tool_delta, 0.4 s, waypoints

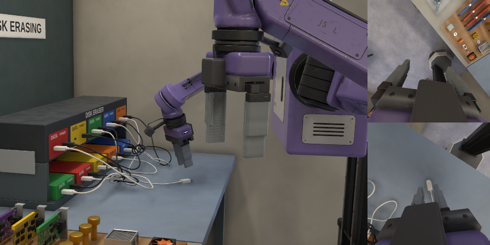R 13 364 1506, 25 96 13, 50 -1 -86, 28. L 73 131 674, 0 100 0, -42 0 91, 94. Base. Camera 1292, 0 16 99, 100 -2 0

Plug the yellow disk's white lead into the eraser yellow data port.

R482500548502499499500 L500500500 B500500500
